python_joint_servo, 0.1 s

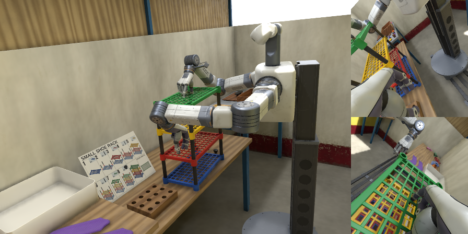R joints 73 17 -43 97 82 -94 -8, 507 15 482, 1 3 -100, 20 98 3, 52, tips 16 1 124, 15 93 126, 6 44 71, -10 40 63, -22 40 56. L joints 87 82 -85 87 126 -96 -95, 421 449 360, 0 0 -100, 22 97 0, 34, tips 15 -22 124, 24 -71 125, 6 -71 125, -10 -41 66, -21 -39 59. Torso joints 707. Base. Camera 50 1474 848, 33 -89 -30, -94 -32 -10
right.servo_j([1.274, 0.298, -0.756, 1.698, 1.423, -1.635, -0.142])
right.gripper.move(0.052)
right.move_thumb(0.016, 0.001, 0.124)
right.move_index(0.015, 0.093, 0.126)
right.move_middle(0.006, 0.044, 0.071)
right.move_ring(-0.010, 0.040, 0.063)
right.move_little(-0.022, 0.040, 0.056)
left.servo_j([1.514, 1.429, -1.482, 1.525, 2.208, -1.673, -1.659])
left.gripper.move(0.034)
left.move_thumb(0.015, -0.022, 0.124)
left.move_index(0.024, -0.071, 0.125)
left.move_middle(0.006, -0.071, 0.125)
left.move_ring(-0.010, -0.041, 0.066)
left.move_little(-0.021, -0.039, 0.059)
torso.move(0.707)
base.move(0.000, 0.000, 0.000)

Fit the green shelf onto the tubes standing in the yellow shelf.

right.servo_j([1.351, 0.278, -0.728, 1.683, 1.466, -1.685, -0.096])
right.move_thumb(0.016, 0.001, 0.125)
right.move_index(0.015, 0.092, 0.125)
right.move_middle(0.006, 0.044, 0.073)
right.move_ring(-0.010, 0.040, 0.065)
right.move_little(-0.022, 0.040, 0.058)
left.servo_j([1.514, 1.430, -1.482, 1.525, 2.208, -1.673, -1.660])
left.move_middle(0.006, -0.072, 0.125)
